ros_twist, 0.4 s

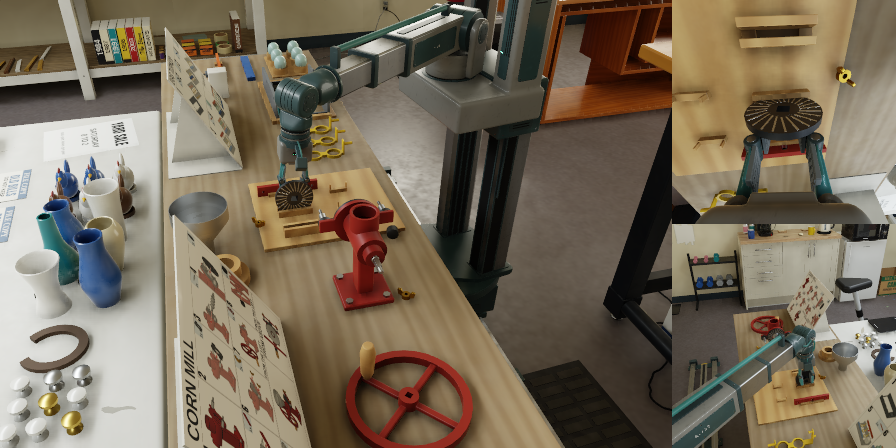R 659 334 50, 8 -2 -100, 99 -14 9, 31. Base. Camera 999 1444 771, -30 -76 -58, -93 38 -1

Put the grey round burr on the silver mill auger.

twist: {linear: {x: -0.006, y: 0.014, z: 0.068}, angular: {x: 0.02, y: 0.01, z: 0.00}}
gripper: {position: 0.000}
cmd_vel: {linear: {x: 0.000, y: 0.000}, angular: {z: 0.000}}
